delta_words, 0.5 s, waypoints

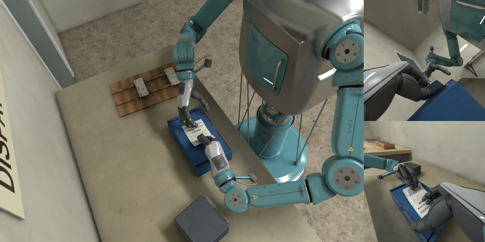R -13 811 573, 49 82 -29, -60 8 -80, 60, tips 15 9 125, 22 84 126, 4 85 126. L -3 811 473, -39 50 77, 23 87 -44, 0, tips 15 -41 123, 21 -51 126, 4 -53 124. Base. Camera 902, -8 82 56, 100 9 0

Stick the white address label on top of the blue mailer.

R right 1 down 11 near 2 tipaway 0 close 1t499500500i500500500m499500500 L down 1 near 1 tipaway 0 open 1t500500500i500500500m500500500 B500500500
